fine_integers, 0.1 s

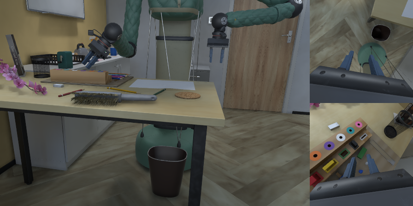R 656 -351 822, 28 -59 -76, -55 -75 37, 32. L 383 292 841, 0 0 -100, 0 -100 0, 46. Base. Camera 1739 190 958, -95 -17 -27, -18 98 2
65617,-35132,82163,24515,-6470,6069,3192,38265,29195,84149,31370,22,-48,4562,0,0,0

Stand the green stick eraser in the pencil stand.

65740,-35845,81231,22463,-11488,7198,3192,38271,29201,84146,31365,22,-58,4562,2,4,2
